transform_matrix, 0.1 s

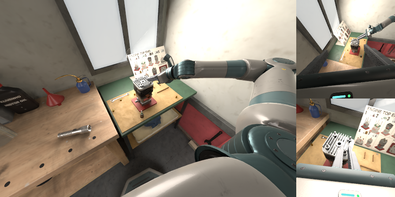R 610 -272 257, 75 31 -59, 38 -93 0, 15. L 488 202 650, 47 -71 -53, -84 -55 -1, 128. Base. Head -24 47. Camera 127 -33 644, 62 -28 -73, -41 -91 0
right matrix: 0.546 0.379 0.747 0.610 0.221 -0.926 0.307 -0.272 0.808 -0.003 -0.589 0.257; gripper: 0.015
left matrix: 0.283 -0.836 0.469 0.488 -0.442 -0.548 -0.710 0.202 0.851 -0.006 -0.525 0.650; gripper: 0.128
base: 0.000 0.000 0.000
head: -0.427 0.817

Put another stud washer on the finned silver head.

right matrix: 0.547 0.378 0.747 0.611 0.222 -0.926 0.306 -0.272 0.807 -0.002 -0.590 0.258; gripper: 0.012
left matrix: 0.282 -0.836 0.470 0.488 -0.442 -0.548 -0.710 0.202 0.851 -0.008 -0.525 0.650
